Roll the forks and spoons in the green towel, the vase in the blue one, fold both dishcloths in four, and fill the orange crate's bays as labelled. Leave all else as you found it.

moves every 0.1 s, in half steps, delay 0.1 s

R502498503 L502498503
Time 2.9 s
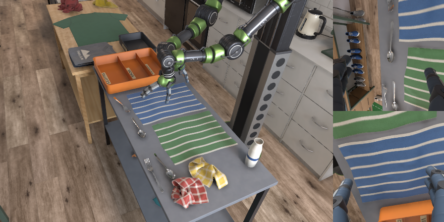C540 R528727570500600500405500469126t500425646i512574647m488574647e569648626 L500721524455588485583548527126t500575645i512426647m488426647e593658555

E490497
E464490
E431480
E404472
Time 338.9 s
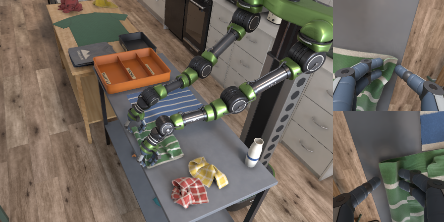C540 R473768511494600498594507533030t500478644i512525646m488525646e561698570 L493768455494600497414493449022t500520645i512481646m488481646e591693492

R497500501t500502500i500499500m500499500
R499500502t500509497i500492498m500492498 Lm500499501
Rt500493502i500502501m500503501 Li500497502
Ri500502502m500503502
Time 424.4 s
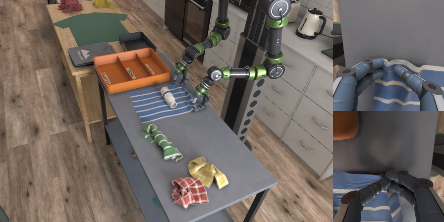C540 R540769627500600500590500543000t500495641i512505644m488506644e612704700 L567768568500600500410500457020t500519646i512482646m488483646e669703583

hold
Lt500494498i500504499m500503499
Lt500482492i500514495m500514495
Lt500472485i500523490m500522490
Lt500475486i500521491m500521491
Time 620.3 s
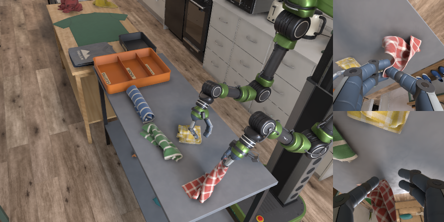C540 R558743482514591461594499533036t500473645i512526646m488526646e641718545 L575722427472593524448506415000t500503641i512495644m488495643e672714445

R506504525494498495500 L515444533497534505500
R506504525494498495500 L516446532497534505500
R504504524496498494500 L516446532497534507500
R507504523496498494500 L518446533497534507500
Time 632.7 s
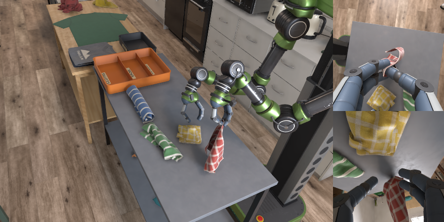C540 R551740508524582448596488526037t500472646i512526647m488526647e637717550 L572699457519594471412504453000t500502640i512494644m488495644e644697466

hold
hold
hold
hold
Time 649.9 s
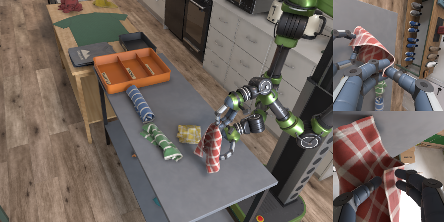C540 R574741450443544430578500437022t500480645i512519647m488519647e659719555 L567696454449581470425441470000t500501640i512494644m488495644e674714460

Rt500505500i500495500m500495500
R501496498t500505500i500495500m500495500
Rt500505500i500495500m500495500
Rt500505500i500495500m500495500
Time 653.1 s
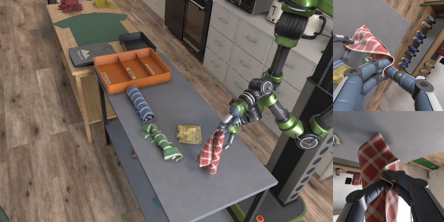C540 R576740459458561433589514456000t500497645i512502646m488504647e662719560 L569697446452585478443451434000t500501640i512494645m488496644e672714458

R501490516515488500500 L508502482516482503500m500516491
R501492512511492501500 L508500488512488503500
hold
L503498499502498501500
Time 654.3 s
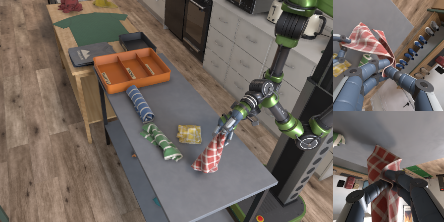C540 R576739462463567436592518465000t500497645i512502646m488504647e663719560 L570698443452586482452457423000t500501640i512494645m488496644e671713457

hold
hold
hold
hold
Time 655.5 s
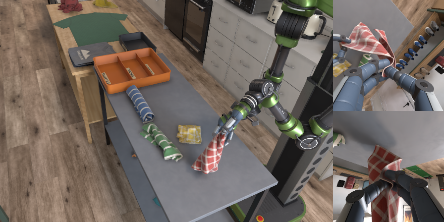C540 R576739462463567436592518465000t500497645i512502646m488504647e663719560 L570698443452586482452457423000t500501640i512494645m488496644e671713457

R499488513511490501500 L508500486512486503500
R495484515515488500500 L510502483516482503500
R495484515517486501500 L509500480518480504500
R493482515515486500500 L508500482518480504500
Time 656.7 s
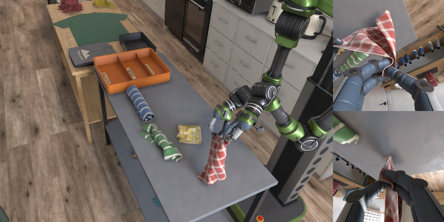C540 R572730469475582449597524490000t500497645i512502646m488504647e659719554 L573699434450586491481478404000t500501640i512494645m488496644e668713454

R483464508515486500500 L511502481518482504500
R481462507517486501500 L509500480518480504500
R482460505517486501500 L508500482516480503500
R481458502517486501500 L508500482515480505500
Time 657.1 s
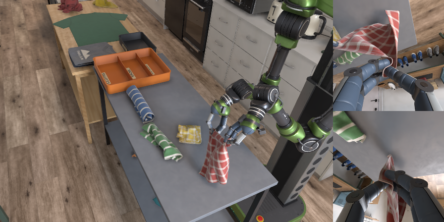C540 R568724471479587455597524501000t500497645i512502646m488504647e653719549 L575699431449586495492489401000t500501640i512494645m488496644e668712452

R479458502516488499500 L510502483517482506500
R478454501516488499500 L509502484517482506500
R478452501517486501500 L508500486518482504500
R476452500517486501500 L506500492516482503500
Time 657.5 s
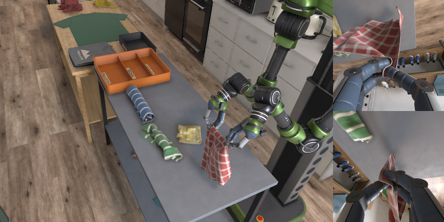C540 R564717471482591462597523511000t500497645i512502646m488505647e645718542 L576700428447585497504500400000t500501640i512493645m488496644e667712450

R475450502517486501500 L504498495514484502500
R474450504516488499500 L503498497510488502500
R474448504515488500500 L503498499508492502500
R474448499515486500500
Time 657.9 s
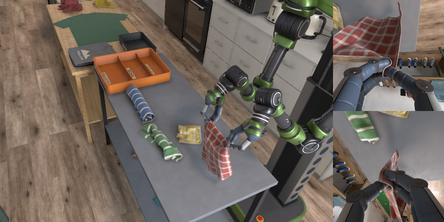C540 R560708471485594471595522521000t500497645i512502646m488505647e636715534 L576700426445584500514509401000t500501640i512493645m488496644e666712449

R477450498515486500500 L503498499502496501500
R483464499 L503498499
R493482501506496501500
hold
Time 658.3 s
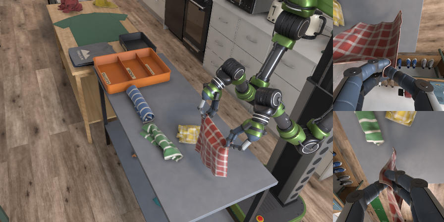C540 R556700471487597478593520530000t500497645i512502646m488505647e627710527 L576700426445583500517511402000t500501640i512493645m488496644e666711449

hold
R501498503
hold
hold
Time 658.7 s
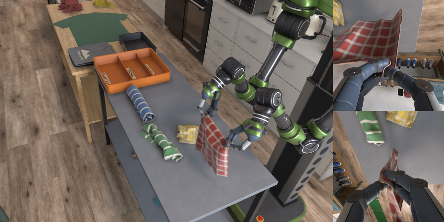C540 R555699471487597479593519531000t500497645i512502646m488505647e626710527 L576700426445583500517511402000t500501640i512493645m488496644e666711449

hold
hold
hold
hold
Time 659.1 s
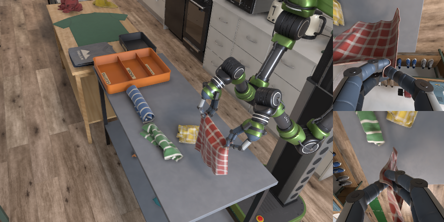C540 R555699471487597479593519531000t500497645i512502646m488505647e626710527 L576700426445583500517511402000t500501640i512493645m488496644e666711449

hold
hold
hold
hold
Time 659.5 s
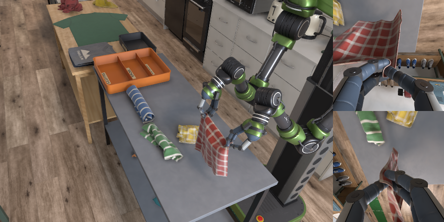C540 R555699471487597479593519531000t500497645i512502646m488505647e626710527 L576700426445583500517511402000t500501640i512493645m488496644e666711449

hold
hold
hold
hold
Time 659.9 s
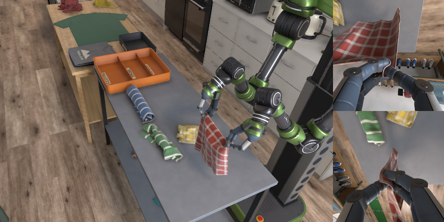C540 R555699471487597479593519531000t500497645i512502646m488505647e626710527 L576700426445583500517511402000t500501640i512493645m488496644e666711449

hold
hold
hold
hold
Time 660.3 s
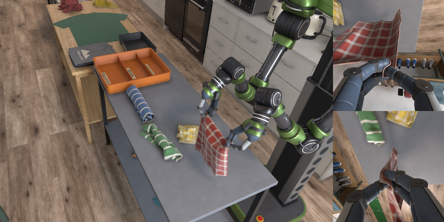C540 R555699471487597479593519531000t500497645i512502646m488505647e626710527 L576700426445583500517511402000t500501640i512493645m488496644e666711449

hold
R512510503498500499500 L515508500
R524520505499500497500 L525518503
R532526506500500496500 L533526504
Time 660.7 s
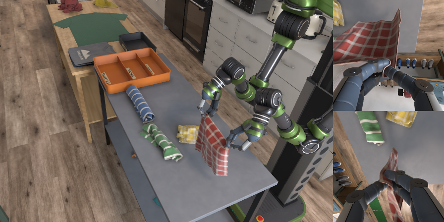C540 R556700471487597479593519531000t500497645i512502646m488505647e626710527 L577701426445583500517511402000t500501640i512493645m488496644e666712449

R535526505500500496500 L536528503
R533526504500500496500 L536526503
R533528504500500496500 L534528502
R533528504498500495500 L534528502
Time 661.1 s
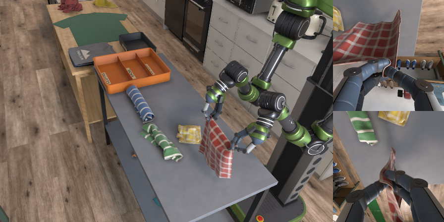C540 R562705471490597479593516532000t500497645i512502646m488505647e631712530 L582705427445583500517511402000t500501640i512493645m488496644e673714450

R533528504498500495500 L534528502
R530528503501500494500 L531528503
R526530501501500494500 L526530501501502498500
R517534501501500494500 L516532499502502496500
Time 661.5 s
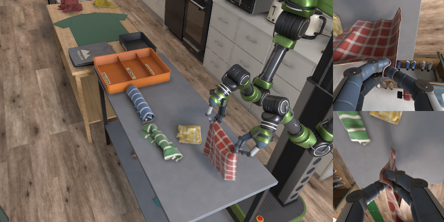C540 R567710471493597479594513532000t500497645i512502646m488505647e635714533 L588710428445583500517511402000t500501640i512493645m488496644e681717450

R507538499501500494500 L506536496503502495500
R497538497503498495500 L497538497503502495500
R489538495503498493500 L492538494503502493500
R484538492 L486536492503502493500
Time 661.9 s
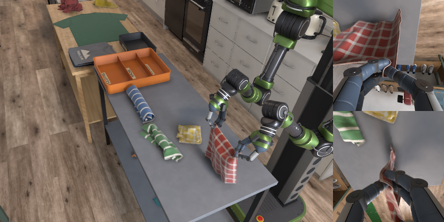C540 R568717471497598480594509533000t500497645i512502646m488505647e637715534 L588717427447585502516513402000t500501640i512493645m488496644e685717450

R482534492503500495500 L483532490503500493500
R478530490 L479530488503500493500
R477528492500500496500 L477528487503498493500
R476528491 L477528487505498494500
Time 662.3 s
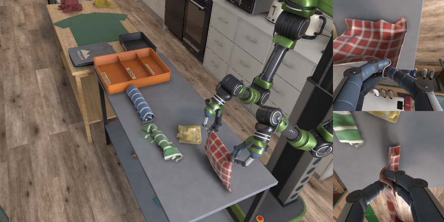C540 R564723469501598482594506533000t500497645i512502646m488505647e636715534 L585723425451587504517514403000t500501640i512493645m488496644e683717450

R476528491501500498500 L476528489506498492500
R476528489501500498500 L476526489506500492500
R476528489501500498500 L477526487503500493500
R476528489501500498500 L477526487503500493500
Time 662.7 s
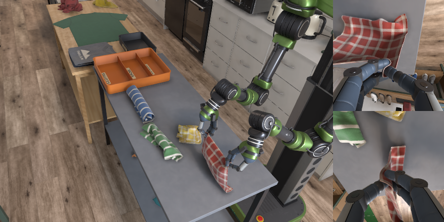C540 R560728467503598482594504534000t500497645i512502646m488505647e634714532 L580728423455589507519517403000t500501640i512493645m488496644e678716448

R475526488501500498500 L475526487503498493500
R475526488 L475524487505498494500
R475524488501500498500 L474524486504498495500
R474524490 L475522487503498495500
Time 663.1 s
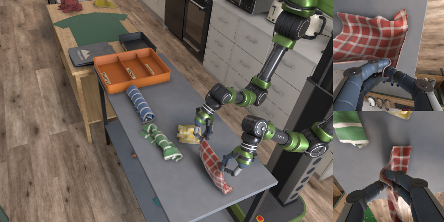C540 R555732465504598483594502534000t500497645i512502646m488505647e631713531 L575733421459591509521519404000t500501640i512493645m488496644e673714447

R474522490501500498500 L473522487503498495500
R473522487 L473522487503498495500
R473522487 L473522487504500495500
R473522487499500497500 L474522486504500495500
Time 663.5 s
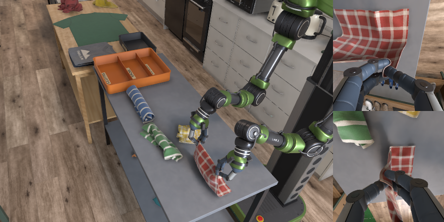C540 R550736462505599484594501534000t500497645i512502646m488505647e628711529 L570737419462592511523520405000t500501640i512493645m488496644e668712445

R473522487 L474520486503498495500
R473522487 L475520487503498495500
R475524488 L475520488503498495500
R473522487500500500500 L474522486503498495500
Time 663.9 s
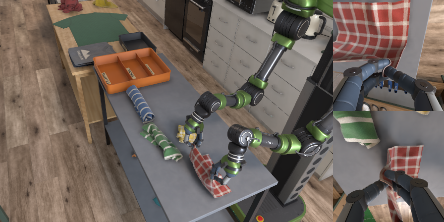C540 R545740460507598484594499535000t500497645i512502646m488505647e624709527 L565741416464593512524522406000t500501640i512493645m488496644e663710444

R476520491 L475520488503500495500
R483514494 L484514492502500496500
R492506498500502500500 L493506497
R500502500
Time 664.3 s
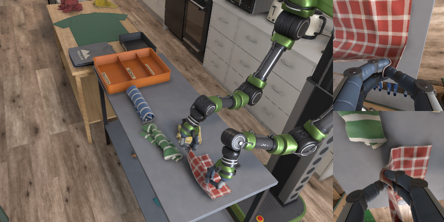C540 R541744458507598484594499535000t500497645i512502646m488505647e621707525 L561744414467593514526523406000t500501640i512493645m488496644e658707442

hold
R502498501500500500500
hold
hold
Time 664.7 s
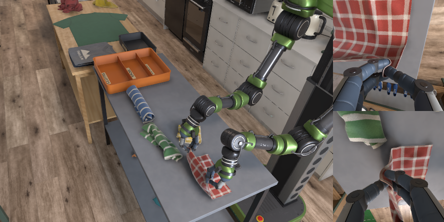C540 R541744458507598484594499534000t500497645i512502646m488505647e621707525 L561744414467593514526523406000t500501640i512493645m488496644e658707442

R511500505495502506500 L508500502502498501500
R522502510489504515500 L515500505504494502500
R531504514486504520500 L523502506505492504500
R532502512486504522500 L525502507505492504500
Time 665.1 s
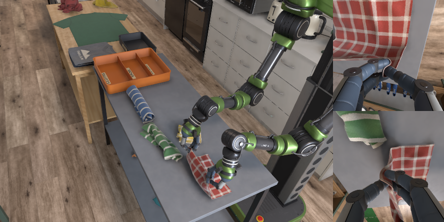C540 R542744459502598480594505533000t500497645i512502646m488505647e624709527 L562745415466593514527524407000t500501640i512493645m488496644e659707442

R532502512486504522500 L523502506505492504500
R530504512488504521500 L522504506505492504500
R528508511489504519500 L521506507505492504500
R526510510490504517500t500529480 L523508508505492503500
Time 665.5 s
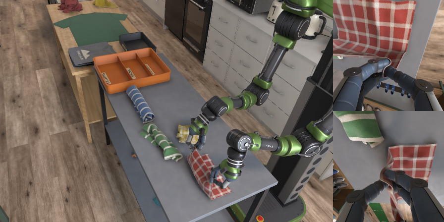C540 R548745461488595473593520529000t500497645i512502646m488505647e635714534 L566745416463591515531528409000t500501640i512493645m488496644e663710443

R526512510490504517500 L523510508505490503500
R528510511491504516500 L523510508506490505500
R528512511492504516500 L524512509506490505500
R525512512492504516500 L524512509506490505500
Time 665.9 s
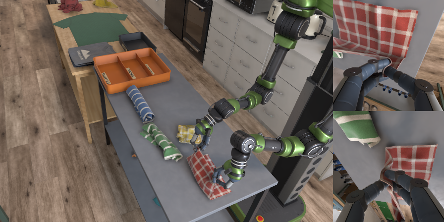C540 R552747462478592468592531525000t500497645i512502646m488505647e643717540 L570747417460590516536532412000t500501640i512493645m488496644e667712444

R525512512492504516500 L524512509505490504500
R526512510492504516500 L523512508505490503500
R526514510492504516500 L522512510507490503500
R526514510492504516500 L522514510507492503500
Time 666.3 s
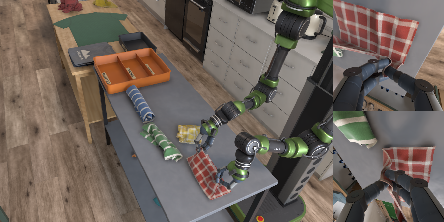C540 R556749464468588465588541521000t500497645i512502646m488505647e651719546 L574750419456588517540536416000t500501640i512493645m488496644e672714445

R524516509492504516500 L521516507509492504500
R524518511492504516500 L521518507510490502500
R522520510493502515500 L519518507512490503500
R521520507493502515500 L519520507513490501500
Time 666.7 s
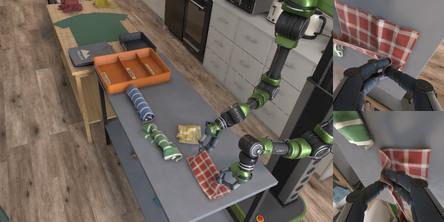C540 R560752465458582462584551517000t500497645i512502646m488505647e657719552 L577753420454587519544541420000t500501640i512493645m488496644e676715445

R521522507493504515500 L519522507513490501500
R523522508491504516500 L519522507513490501500
R520522509492504514500 L519520507513492501500
R519520507494502513500 L519520507513492501500
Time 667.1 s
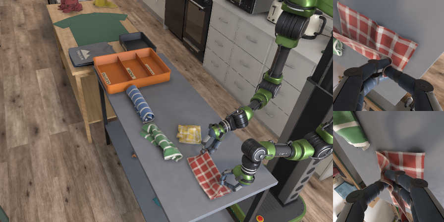C540 R563756466450576459580559513000t500497645i512502646m488505647e661719556 L580757421452584523549548427000t500501640i512493645m488496644e680716445

R517520506495502511500 L515522505513492501500
R515520505496502509500 L512522503513492501500
R513520506497502507500 L510522502513492501500
R511522505497500507500 L510522502511492501500
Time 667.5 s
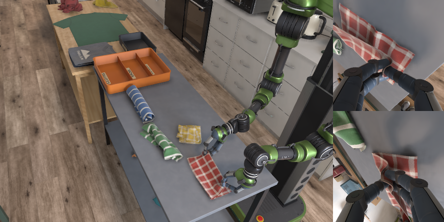C540 R566760467445572458576564510000t500497644i512502646m488505647e663719559 L582761422450582527552554433000t500501640i512493645m488496644e683717446

R509520504497500505500 L510522502511492501500
R509520504497500505500 L510520502511492501500
L507514503
hold
